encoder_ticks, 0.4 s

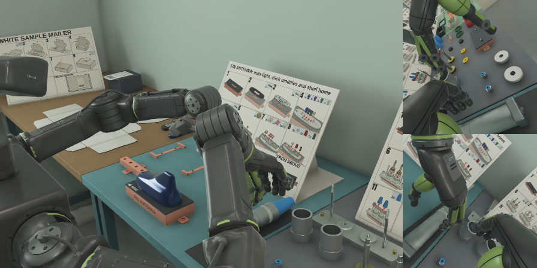R joints 109 72 -72 121 -90 88 -139, 410 -275 152, 0 1 -100, 98 18 1, 96, tips 15 -12 123, 21 106 124, 4 106 125, -13 107 122, -28 104 102. L joints 100 1 -79 72 102 -66 -9, 456 -172 97, -1 0 -100, -15 99 0, 65, tips 15 -7 124, 21 -86 125, 4 -87 125, -13 -87 122, -28 -89 109. Torso joints 229. Base. Camera -121 -867 641, 53 75 -40, 80 -60 -6
3285,2863,1224,3428,1019,3053,463,96,15,-12,123,21,106,124,4,106,125,-13,107,122,-28,104,102,3182,2056,1144,2868,3209,1295,1946,65,15,-7,124,21,-86,125,4,-87,125,-13,-87,122,-28,-89,109,229,0,0,2048

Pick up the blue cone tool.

3284,2864,1223,3431,1017,3051,465,96,15,-12,123,21,106,124,4,106,125,-13,107,122,-28,104,102,3164,2013,1099,2778,3289,1316,1771,65,15,-7,124,21,-87,125,4,-87,125,-13,-87,122,-28,-89,109,231,0,0,2048
